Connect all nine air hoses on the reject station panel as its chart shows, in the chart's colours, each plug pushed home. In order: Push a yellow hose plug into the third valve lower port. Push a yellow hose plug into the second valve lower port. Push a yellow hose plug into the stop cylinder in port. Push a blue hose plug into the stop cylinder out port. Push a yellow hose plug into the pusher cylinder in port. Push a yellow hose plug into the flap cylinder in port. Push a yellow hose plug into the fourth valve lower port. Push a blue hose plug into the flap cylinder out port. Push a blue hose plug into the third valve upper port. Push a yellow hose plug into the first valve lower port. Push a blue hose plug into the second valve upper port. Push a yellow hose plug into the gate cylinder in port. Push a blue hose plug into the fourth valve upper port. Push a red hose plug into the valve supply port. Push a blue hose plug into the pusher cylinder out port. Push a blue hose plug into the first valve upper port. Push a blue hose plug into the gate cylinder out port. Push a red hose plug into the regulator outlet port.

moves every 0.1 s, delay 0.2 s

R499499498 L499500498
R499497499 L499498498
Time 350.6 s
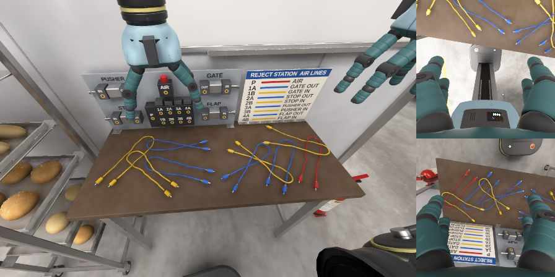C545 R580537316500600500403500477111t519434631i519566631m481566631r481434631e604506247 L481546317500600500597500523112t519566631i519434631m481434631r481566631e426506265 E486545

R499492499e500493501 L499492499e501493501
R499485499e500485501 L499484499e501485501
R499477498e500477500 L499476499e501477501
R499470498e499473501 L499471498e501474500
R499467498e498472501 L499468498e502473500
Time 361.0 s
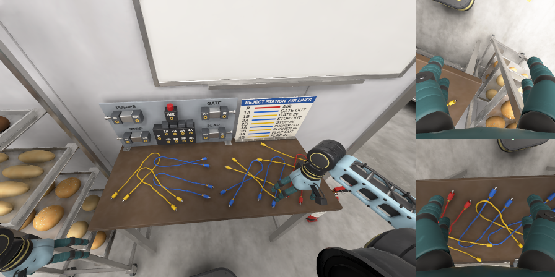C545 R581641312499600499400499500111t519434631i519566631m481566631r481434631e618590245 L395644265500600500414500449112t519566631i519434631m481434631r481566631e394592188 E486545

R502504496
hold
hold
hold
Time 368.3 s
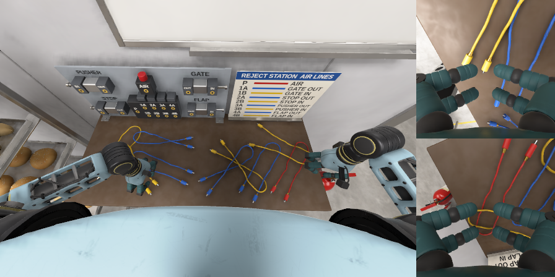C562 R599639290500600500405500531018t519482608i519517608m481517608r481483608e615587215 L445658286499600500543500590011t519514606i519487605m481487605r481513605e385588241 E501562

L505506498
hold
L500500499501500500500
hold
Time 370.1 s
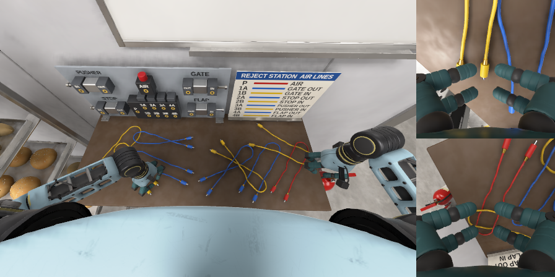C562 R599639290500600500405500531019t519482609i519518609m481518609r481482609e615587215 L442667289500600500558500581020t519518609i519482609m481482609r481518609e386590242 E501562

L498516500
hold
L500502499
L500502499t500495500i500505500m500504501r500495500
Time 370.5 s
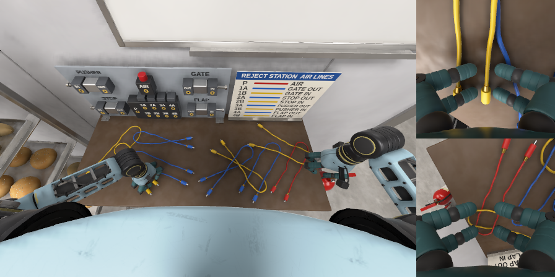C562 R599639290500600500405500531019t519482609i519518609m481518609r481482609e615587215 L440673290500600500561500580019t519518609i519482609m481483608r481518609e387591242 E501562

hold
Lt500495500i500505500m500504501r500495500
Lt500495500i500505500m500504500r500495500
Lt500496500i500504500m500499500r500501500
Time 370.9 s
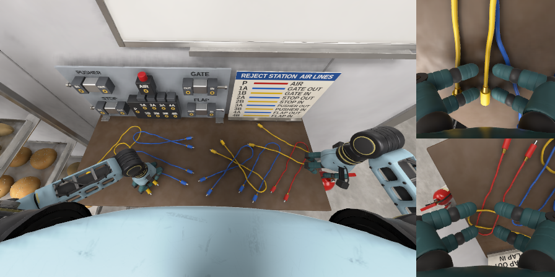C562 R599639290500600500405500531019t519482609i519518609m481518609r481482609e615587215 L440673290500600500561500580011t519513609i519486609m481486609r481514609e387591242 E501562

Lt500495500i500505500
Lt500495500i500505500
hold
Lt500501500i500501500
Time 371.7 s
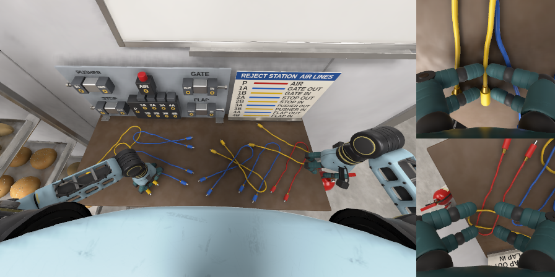C562 R599639290500600500405500531019t519482609i519518609m481518609r481482609e615587215 L440673290500600500561500580000t519507608i519491608m481488608r481512608e387591242 E501562

Li500517485
hold
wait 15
L500491499
L500481500500499500500
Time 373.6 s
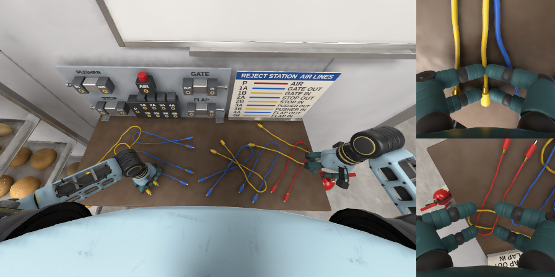C562 R599639290500600500405500531019t519482609i519518609m481518609r481482609e615587215 L440673290500600500561500580000t519507608i519492608m481489607r481511607e387591242 E501562

L501469503500489500500
L502463508501478500500e496495500
L505463517501466500500e503505501
L507468524502459500500e510514503
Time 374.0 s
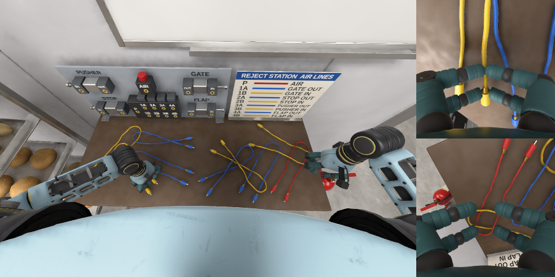C562 R599638290500600500405500531019t519482609i519518609m481518609r481482609e615587215 L441665291500600500552500586000t519507608i519492608m481489607r481511607e385589242 E501562

L508475529502455500500t500489491e517522507
R500500499 L508481531502453500500e522527509
L508486531502453500500i500517485e526529511
L508488530503453500500e529528513
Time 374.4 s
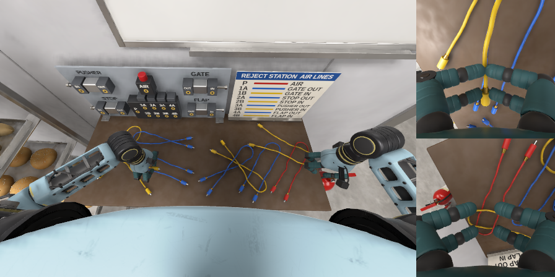C562 R599639290500600500405500531019t519482609i519518609m481518609r481482609e615587215 L443655300500600503503497600000t519507608i519492608m481489607r481511607e390595244 E501562

L509490530503454501500e531526515
L508491530503454502500e533524517
L508493531502453502500e535522520
L508495532502453502500e537520522
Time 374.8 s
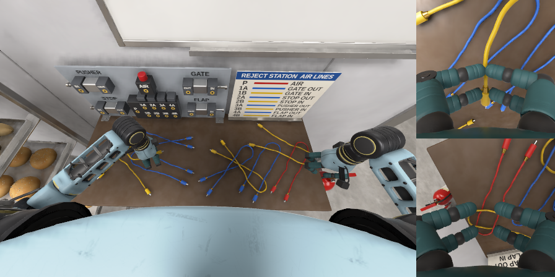C562 R599638290500600500405500531019t519482609i519518609m481518609r481482609e615587215 L446651312497600504444494582000t519506607i519493607m481489607r481511607e400604249 E501562

L507497534502453502500e538517524
L507499535502454502500
L507503538502455503500
L507507541501458503500
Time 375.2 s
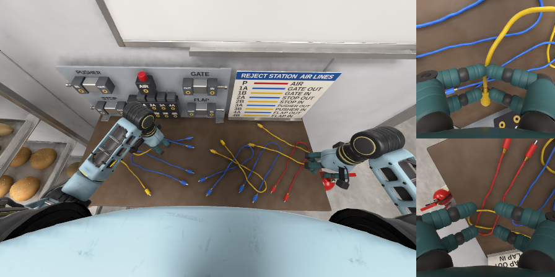C562 R599638290500600500405500531019t519482609i519518609m481518609r481482609e615587215 L449650324492600502408492539000t519506607i519494607m481489607r481511607e413610257 E501562

L506512543501468502500
L504515542501479501500
L503515535502490501500
L501512527
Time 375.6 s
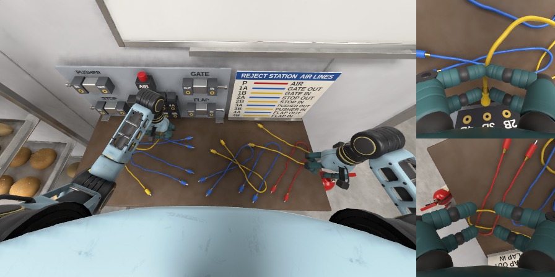C562 R599639290500600500405500531019t519482609i519518609m481518609r481482609e615587214 L451655339490599498401490504000t519506607i519494607m481489607r481511607e425610268 E501562

L500507515
L499503507
hold
hold
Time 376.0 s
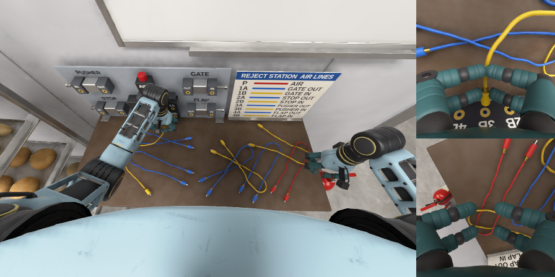C562 R599639289500600500405500531019t519482609i519518609m481518609r481482609e615587214 L451657345489599500401489502000t519506607i519494607m481489607r481511607e429608274 E501562

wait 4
L498500499
hold
hold
hold
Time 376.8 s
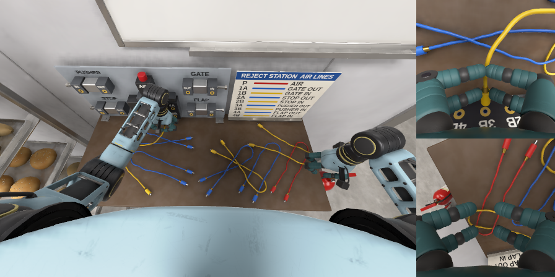C562 R599639290500600500405500531019t519482609i519518609m481518609r481482609e615587214 L451657345489599500401489502000t519506607i519494607m481489607r481511607e429608274 E501562

L500500502503501500500
L500500506505501500500
L500500508505501499500
L499500508
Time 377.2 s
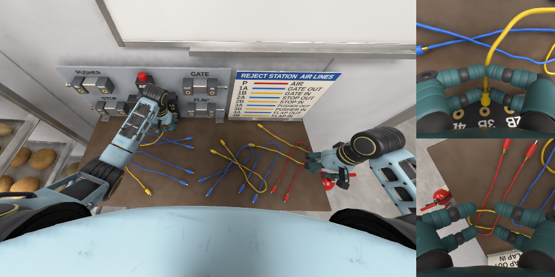C562 R599639290500600500405500531019t519482609i519518609m481518609r481482609e615587214 L451658346489599503401489503000t519506607i519494607m481489607r481511607e428608273 E501562

L499500508
L500500507
L500500506
L499500507
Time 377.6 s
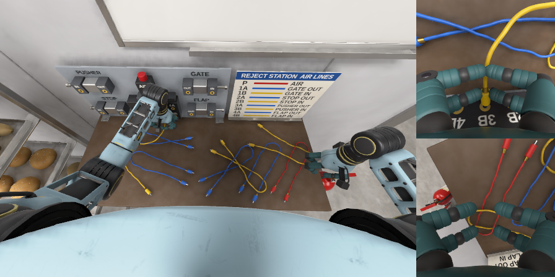C562 R599639290500600500405500531019t519482609i519518609m481518609r481482609e615587215 L451658349490599505401490503000t519506607i519494607m481489607r481511607e429608275 E501562

L499501508
L499501509
L499501510
L499501511500500500500
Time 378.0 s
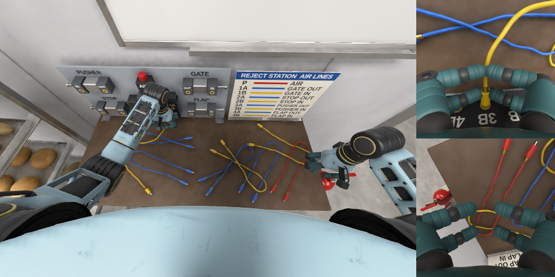C562 R599638290500600500405500531019t519482609i519518609m481518609r481482609e615587216 L451658351490599505401490503000t519506607i519494607m481489607r481511607e430607278 E501562

L499501511
hold
hold
hold
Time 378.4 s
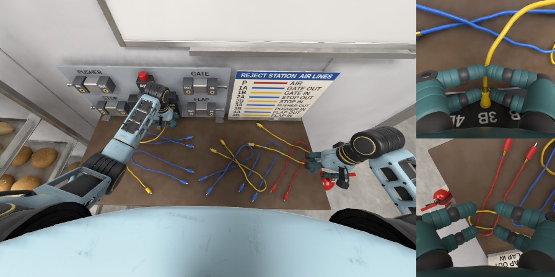C562 R599638290500600501405500531019t519482609i519518609m481518609r481482609e615587216 L451658353490599506401490503000t519506607i519494607m481489607r481511607e430606279 E501562

hold
L499501504
L499500501
L499500499
L499500497
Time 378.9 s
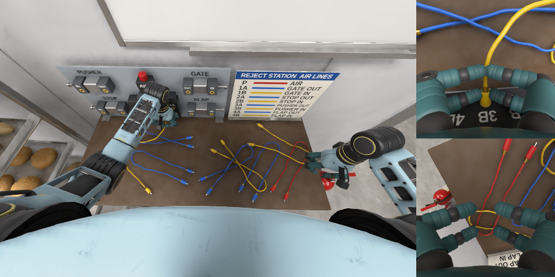C562 R599638290500600500405500531019t519482609i519518609m481518609r481482609e615587216 L451658352490599506401490503000t519506607i519494607m481489607r481511607e430607278 E501562

hold
Lm500516487
Lt500495495i500510491m500512492r500488491
Lt500504499i500498498m500502498r500498498
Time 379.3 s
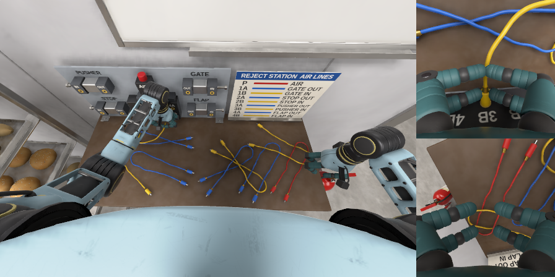C562 R599639290500600500405500531019t519482609i519518609m481518609r481482609e615587215 L451658351490599505401490503000t519506607i519494607m481489607r481511607e429607276 E501562

Lt500511502i500490502m500494502r500506502
Lt500512503i500487502m500493502r500507502
Lt500511502i500488503m500493502r500507502
Lt500504501i500494501m500496501r500504501
Li500499500m500499500r500501500
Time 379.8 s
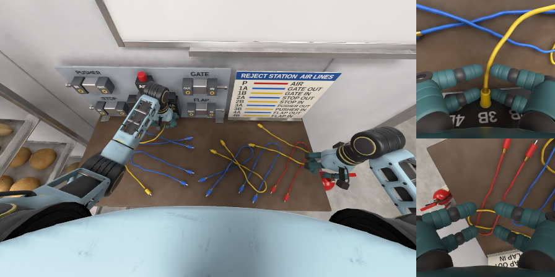C562 R599639290500600500405500531019t519482609i519518609m481518609r481482609e615587214 L451658350490599505401490503018t519518609i519483609m481483609r481517609e429607276 E501562

hold
Lt500499500m500501500
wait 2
L500490495
L500480489
L497470476
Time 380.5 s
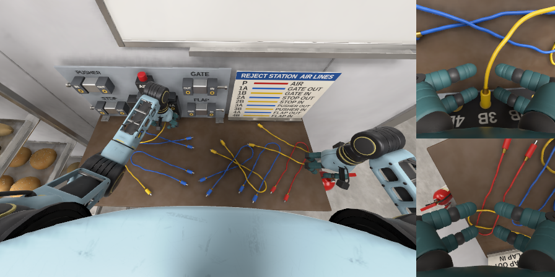C562 R599638290500600500405500531019t519482609i519518609m481518609r481482609e615587214 L451658350490599505401490503020t519518609i519482609m481482609r481519609e429607276 E501562

L493468462500498500500
L486472448499488500500e485514464
L480481440499476499500e489517455
L473490439498463498500e489515453
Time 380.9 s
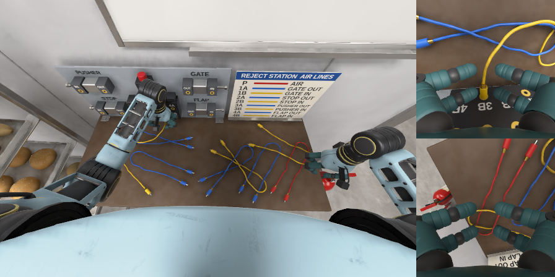C562 R599639289500600500405500531019t519482609i519518609m481518609r481482609e615587214 L450648342490599506401490502020t519518609i519482609m481482609r481519609e424610268 E501562

L468496443498455498500e476506456
L463499451498451498500e470499461
L461500459498450498500e473496464
L458501468499450498500e484498466
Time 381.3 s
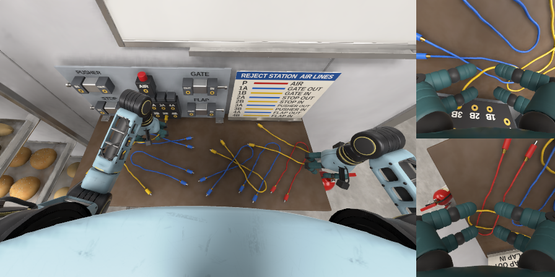C562 R599638290500600500405500531019t519482609i519518609m481518609r481482609e615587215 L440644320491600501412493453020t519518609i519482609m481482609r481519609e417613252 E501562

L456502474500450498500e492499469
L455503478500450499500e486495472
L455504480500450499500e476488474
L455504482501450499500e468481475
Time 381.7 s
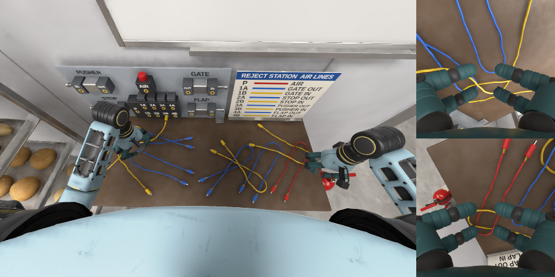C562 R599638290500600500405500531019t519482609i519518609m481518609r481482609e615587215 L428645312495600497446495416020t519518609i519482609m481482609r481519609e413612241 E501562

L454504483502450499500e466477474
L453504482502450500500e467474473
L452506481502450500500e476477473
L451510480502451500500e492488473
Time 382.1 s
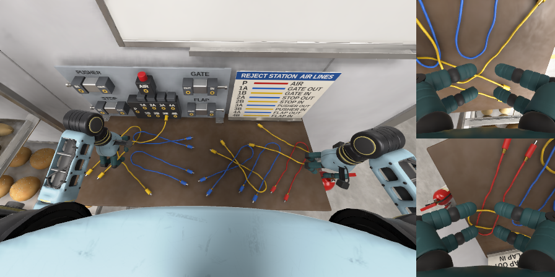C562 R599638290500600500405500531019t519482609i519518609m481518609r481482609e615587215 L412646306499600496504497400020t519518609i519482609m481482609r481519609e402605232 E501562

L450516478502452500500
L453525476502455501500
L459531475501461501500
L469531478501473502500
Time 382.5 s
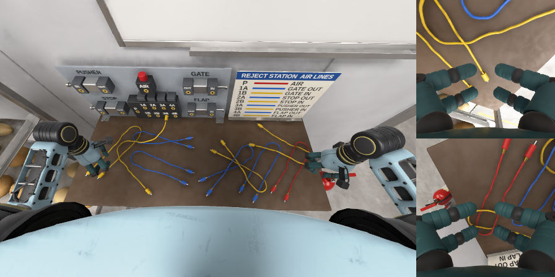C562 R599638290500600500405500531019t519482609i519518609m481518609r481482609e615587215 L393652298501600499564498423020t519518609i519482609m481482609r481519609e401603223 E501562

L479526483500485501500
L489517489500494502500
L496508495500498501500
hold
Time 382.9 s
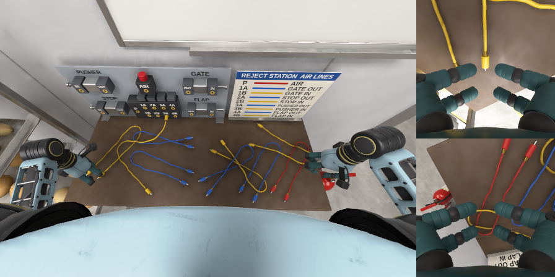C562 R599638290500600500405500531019t519482609i519518609m481518609r481482609e615587215 L384661292501600500581499442020t519518609i519482609m481482609r481519609e406605219 E501562

hold
hold
hold
hold
L501500500
